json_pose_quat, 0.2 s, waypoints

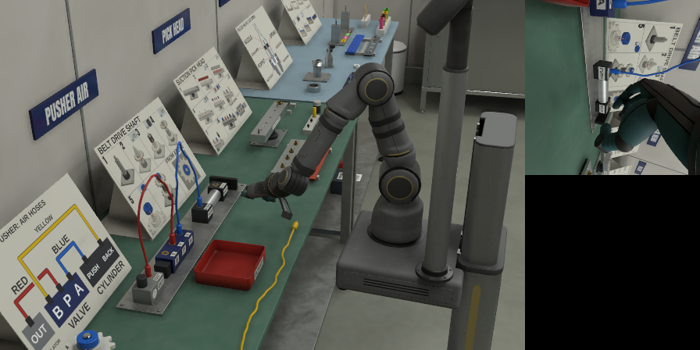R 441 -11 106, 14 -72 -67, 99 13 7, 17, tips 14 19 91, 14 60 92, 5 37 62. Camera -166 1662 1058, 30 -84 -44, -94 -33 -2
{"arm": {"position": [0.441, -0.011, 0.106], "rotation": [0.323, 0.613, 0.680, -0.241], "gripper": 0.017, "thumb": [0.014, 0.019, 0.091], "index": [0.014, 0.060, 0.092], "middle": [0.005, 0.037, 0.062]}}

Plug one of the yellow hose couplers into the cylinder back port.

{"arm": {"position": [0.405, -0.032, 0.091], "rotation": [0.261, 0.685, 0.630, -0.258], "thumb": [0.014, 0.018, 0.090], "index": [0.014, 0.060, 0.091], "middle": [0.005, 0.037, 0.061]}}
